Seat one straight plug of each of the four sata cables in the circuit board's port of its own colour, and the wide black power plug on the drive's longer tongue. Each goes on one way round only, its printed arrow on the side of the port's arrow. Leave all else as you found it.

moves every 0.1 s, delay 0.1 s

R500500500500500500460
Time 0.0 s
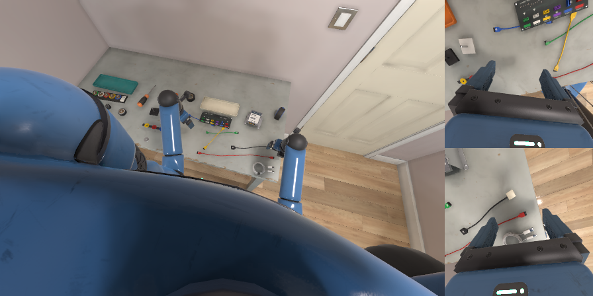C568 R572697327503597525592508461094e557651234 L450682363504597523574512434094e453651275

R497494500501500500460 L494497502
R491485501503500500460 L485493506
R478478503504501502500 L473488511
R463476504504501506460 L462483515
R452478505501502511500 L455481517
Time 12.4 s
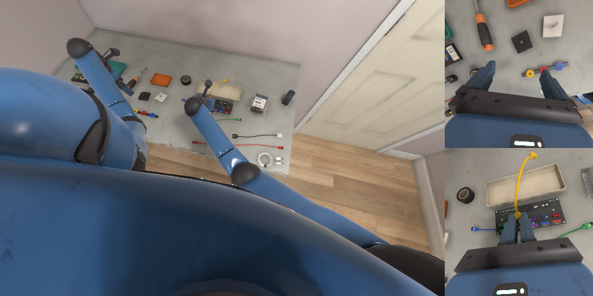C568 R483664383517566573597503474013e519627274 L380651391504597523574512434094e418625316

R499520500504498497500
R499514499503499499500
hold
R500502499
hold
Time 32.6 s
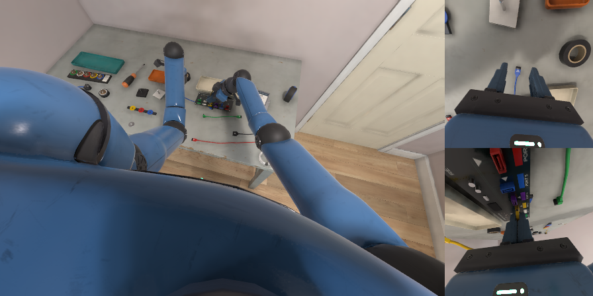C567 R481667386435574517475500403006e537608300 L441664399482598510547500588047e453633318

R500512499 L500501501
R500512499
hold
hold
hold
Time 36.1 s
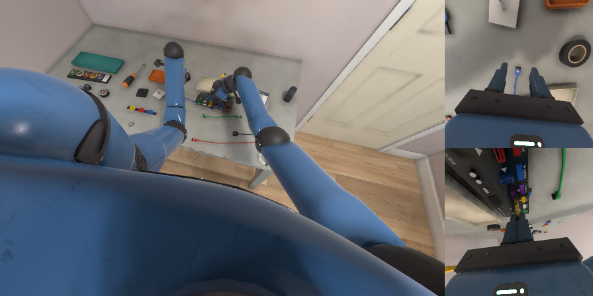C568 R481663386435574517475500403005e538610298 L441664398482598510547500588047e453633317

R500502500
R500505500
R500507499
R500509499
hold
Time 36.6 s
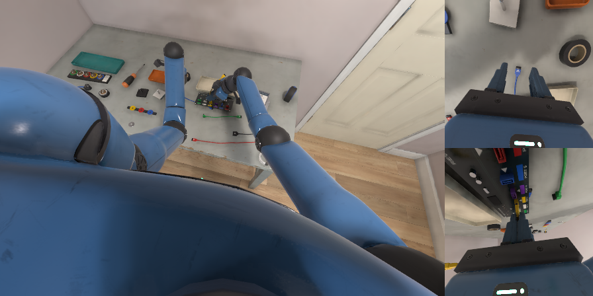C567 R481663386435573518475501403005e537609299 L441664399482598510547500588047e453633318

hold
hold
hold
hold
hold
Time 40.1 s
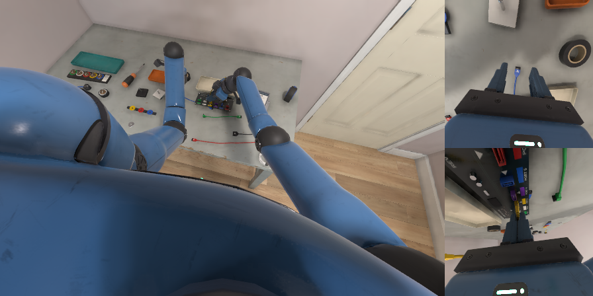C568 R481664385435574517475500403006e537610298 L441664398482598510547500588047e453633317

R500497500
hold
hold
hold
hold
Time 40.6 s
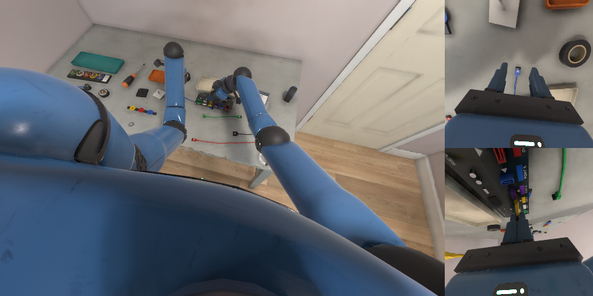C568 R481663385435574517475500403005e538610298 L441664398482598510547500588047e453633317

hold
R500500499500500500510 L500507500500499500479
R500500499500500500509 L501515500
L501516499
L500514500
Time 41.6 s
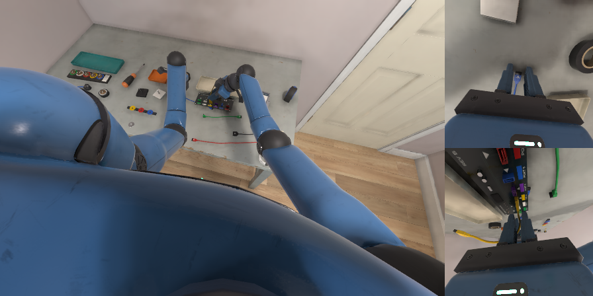C568 R485659385435574517475500403014e539613296 L441674398482598510547500588020e453635315

R516469495
R510479497
hold
hold
R500500501
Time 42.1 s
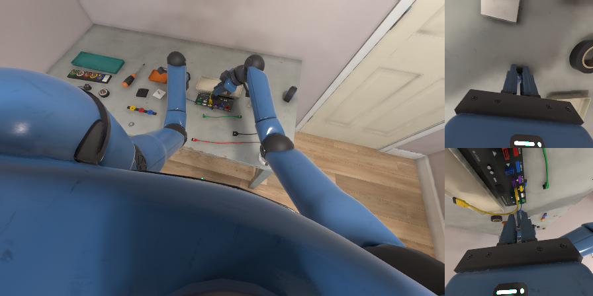C568 R490648383435574517475500403014e542616295 L441674398482598510547500589013e453635315

hold
hold
hold
hold
hold
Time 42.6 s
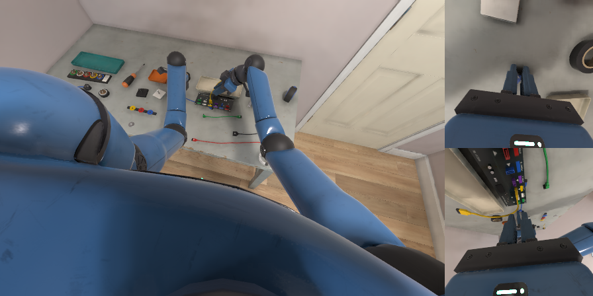C568 R490648383435574517475500403014e542615295 L441674398482598510547500588013e453635315

hold
hold
hold
hold
hold
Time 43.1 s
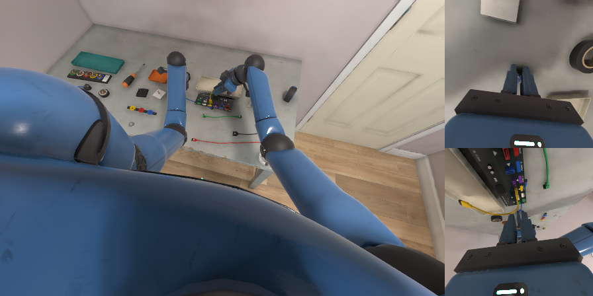C568 R490648383435574517475500403014e542615295 L441674398482598510547500588013e453635315

hold
hold
hold
hold
hold
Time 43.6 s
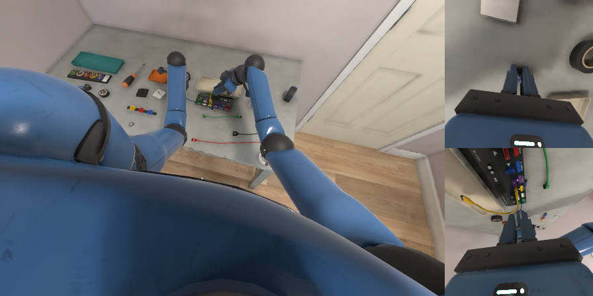C568 R490648383435574517475500403014e542615295 L441674398482598510547500588013e453635315

hold
hold
hold
hold
hold
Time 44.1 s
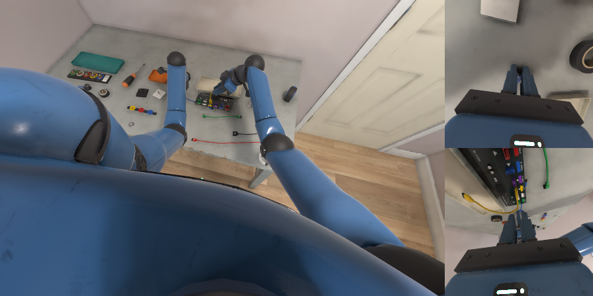C568 R490648383435574517475500403014e542615295 L441674398482598510547500588013e453635315

L498500503
L495498505500501500500
L490497508
L487497511500502500500
L484497513
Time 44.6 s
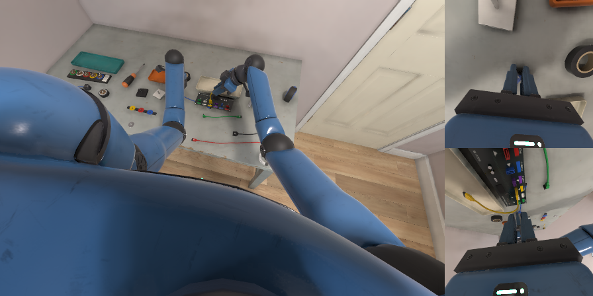C568 R490648383435574517475500403014e542615295 L438673401482598510548500588013e452633317

L481497515501502500500
L480498515500503500500
L481498515
L484498513501501500500
L489498509501501500500
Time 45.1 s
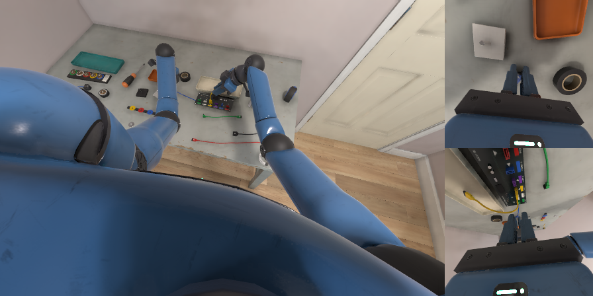C568 R490648383435574517475500403014e542615295 L428672409483598510551500586013e448627324

L495499504
hold
hold
hold
hold
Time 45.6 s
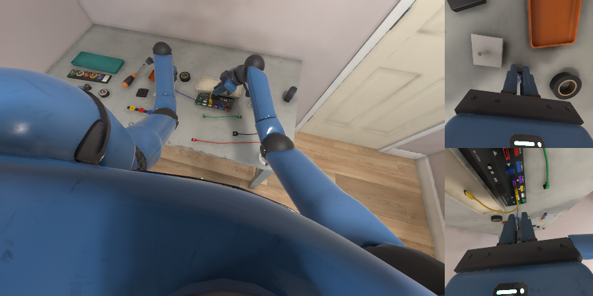C568 R490648383435574517475500403014e542615295 L426672411483598511552500586013e446625326

hold
R492491499498501501524 L496489502
R483480498496503503500 L492477505
R473469497493507505500 L490464506501500499500
R464462497490510507500 L492455503503500498500
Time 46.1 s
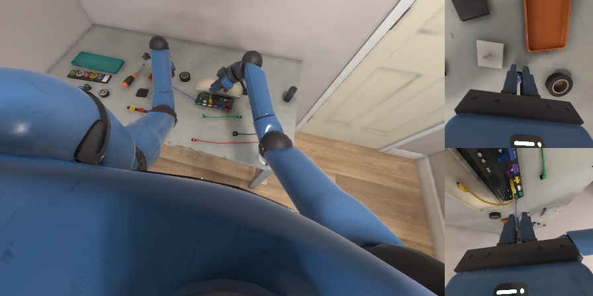C568 R485643383433573516471495404017e541614296 L424665412483598511552500586013e445623328

R458460497488511509500 L497450496510499494500
R454461497488511509500 L503451488517499490500
R456470498490509507500 L509458482523499486500
R462481500494506505500 L514466478527498483500
R471494501 L518474476529498482500
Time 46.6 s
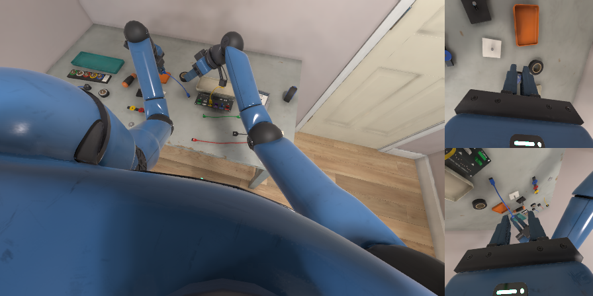C568 R462624382427566515456471415038e531606299 L425640407499592540547465581013e441629322

R481501502 L521479475530499482500
R491503502500500500500 L522483475530499482500
L522486475530498482500
L520489477527498483500
L517492480522499486500
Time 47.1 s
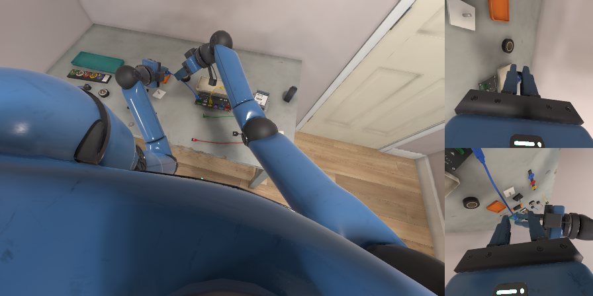C568 R455624382426565515456470416038e526601300 L436630394521553582525416548013e445647290

L512495486516499490500
L507498491511499493500
L503500496
L501500499502500499500
hold
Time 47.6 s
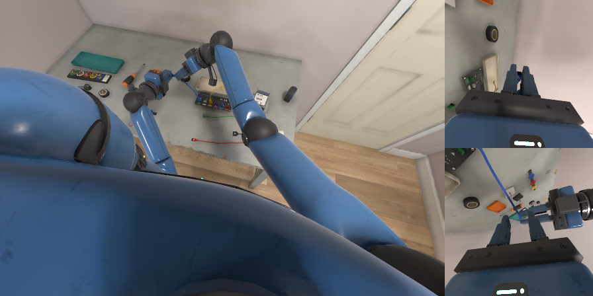C568 R455624382426565515456470415038e526601300 L441628388526530592512405528013e451651271

hold
hold
hold
hold
hold
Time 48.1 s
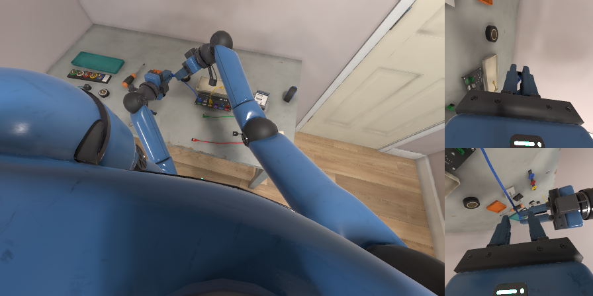C568 R455624382426565515456470416038e526601300 L441628388526530592512405528013e451651271

R495504501500501500484
R490508502
R489509502
R490507502
R492506501
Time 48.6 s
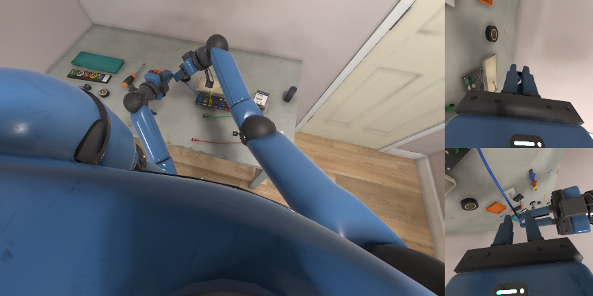C568 R451627383426565516455470416022e524599300 L441628388526530592512405528013e451651271

R494505501
R496504501
R497502501500500500478
hold
hold
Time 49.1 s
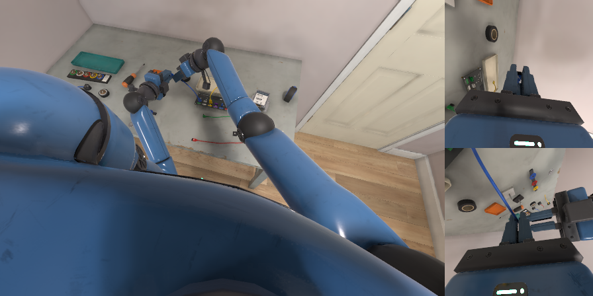C568 R448630384426565516455470416005e523596301 L441628388526530592512405528013e451651271

hold
hold
hold
hold
hold
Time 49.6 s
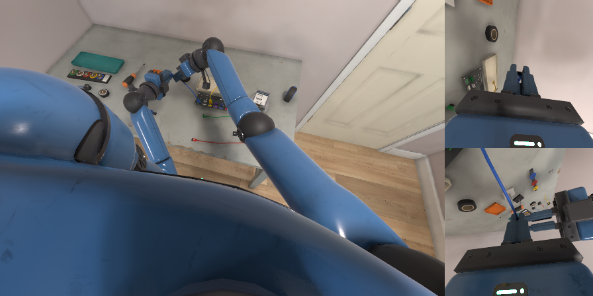C568 R448630384426565516455470416004e522596301 L441628388526530592512405528013e451651271

hold
hold
hold
L500500499500500500510
L500500499500500500509
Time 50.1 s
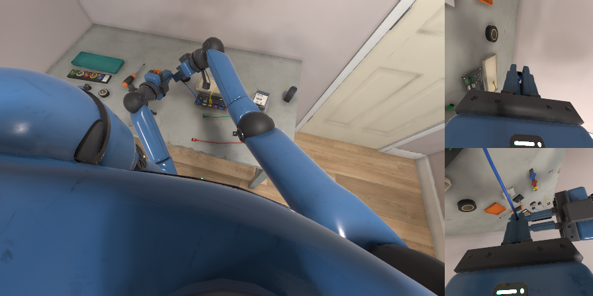C568 R448630384426565516455470416004e523596301 L441628388526530592512405528013e451651271

hold
L500499500
hold
hold
L499499497500500500522
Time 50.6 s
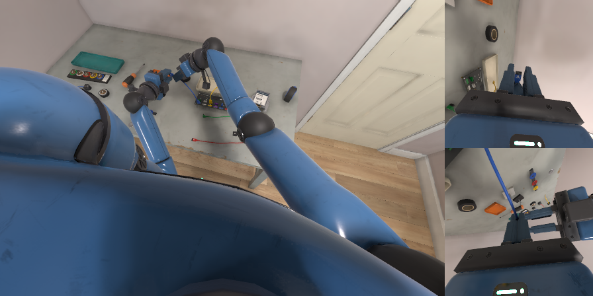C568 R448630384426565516455470416004e523596301 L441628388526530592512405528022e451651271

L498497492
L496495485
L495493479
L494493478
L495494483
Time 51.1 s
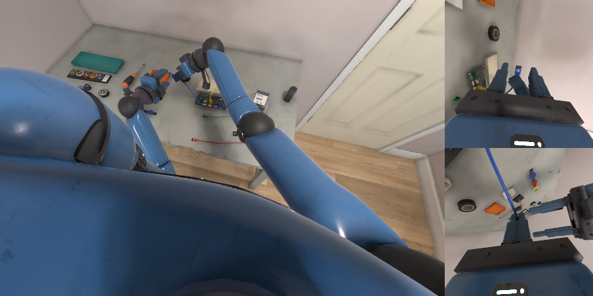C568 R448630384426565516455470416004e523596301 L439625381526530592512405528044e452651267

L497496489
L499498495
hold
hold
R508497499502497497500 L504502503499500499500
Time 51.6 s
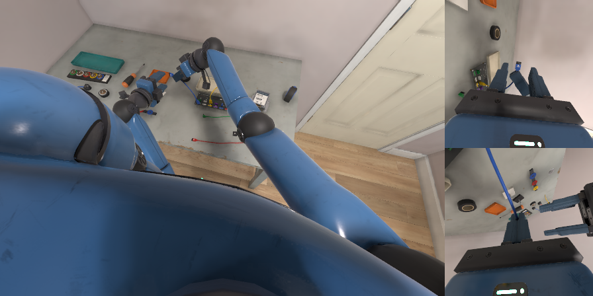C568 R448630384426565516455470416004e523596301 L438624377526530592512405528044e453651264

R515495499505493493500 L508505507498500497500
R519496500508487487500 L511507510495500492500
R520497500511481482500 L512508511491500488500
R520498500513478479500 L512508511490499487500
R520499499514477477500 L513508510490499486500
